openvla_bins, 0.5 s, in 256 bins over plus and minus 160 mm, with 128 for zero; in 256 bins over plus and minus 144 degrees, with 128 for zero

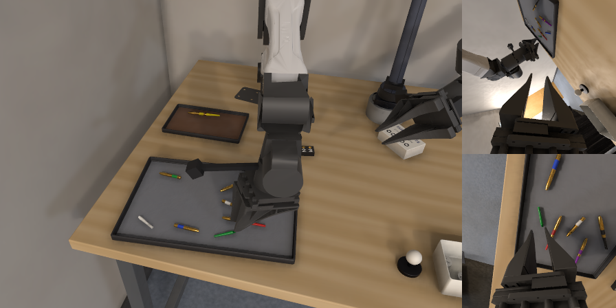R 10 123 717, -16 79 59, -26 -61 75, 22. L 291 -37 747, -84 54 -10, 51 84 19, 26. Camera 1398, 0 -77 -64

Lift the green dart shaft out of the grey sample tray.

123 143 141 128 128 128 76 128 128 128 128 128 128 87
